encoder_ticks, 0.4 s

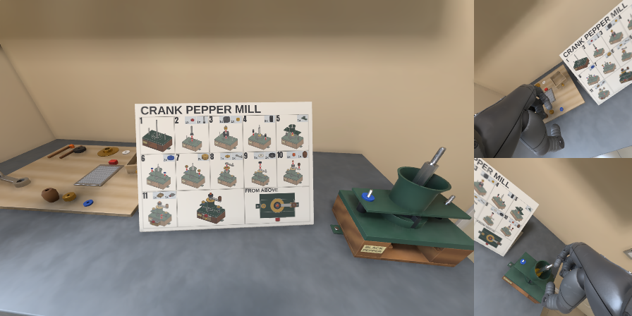R joints 158 61 -83 99 -78 110 -140, 402 -319 306, 0 0 -100, 100 0 0, 17, tips 17 24 106, 17 70 107, 6 43 74, -10 40 66, -22 39 59. L joints 149 62 -71 100 99 -115 41, 397 325 302, 0 -1 -100, -100 0 0, 18, tips 17 -24 106, 17 -70 108, 6 -44 74, -10 -40 66, -21 -39 59. Torso joints 133. Base. Head 0 17. Camera 216 0 366, 86 0 -52, 0 -100 0
3849,2748,1105,3177,1165,3304,458,17,17,24,106,17,70,107,6,43,74,-10,40,66,-22,39,59,3747,2754,1242,3186,3179,739,2517,18,17,-24,106,17,-70,108,6,-44,74,-10,-40,66,-21,-39,59,133,0,0,2048,2047,2241

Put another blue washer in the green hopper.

3848,2760,1104,3176,1163,3304,447,17,17,24,106,17,70,108,6,44,74,-10,40,66,-21,39,60,3750,2741,1240,3188,3178,736,2532,18,17,-24,106,17,-70,108,7,-44,73,-10,-40,66,-21,-39,59,133,3,39,2091,2048,2243
